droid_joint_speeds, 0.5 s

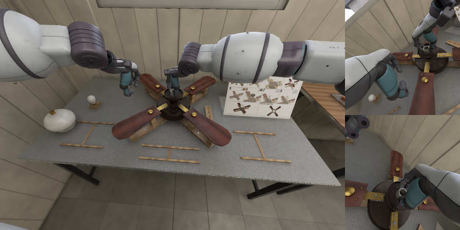R joints 122 26 -102 99 63 -54 55, 770 98 195, -1 2 -100, 87 50 0, 26, tips 21 35 152, 34 81 154, 9 83 154. L joints 144 68 -116 130 62 -65 67, 640 262 274, 0 0 -100, -100 3 0, 16, tips 24 -32 133, 26 -83 135, 9 -54 93. Torso joints 428. Base. Camera 218 12 619, 66 11 -75, 16 -99 0

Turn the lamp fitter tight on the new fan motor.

[-0.05, -0.39, 0.06, -0.19, -0.13, -1.22, 1.73, 0.90, 0.000, 0.000, 0.000, 0.000, 0.000, 0.000, 0.000, 0.000, 0.000, -0.01, -0.01, 0.00, 0.00, 0.00, 0.00, 0.00, 0.87, 0.000, 0.000, 0.000, 0.000, 0.000, 0.000, 0.000, 0.000, 0.000, 0.002, 0.000, 0.000, 0.000]
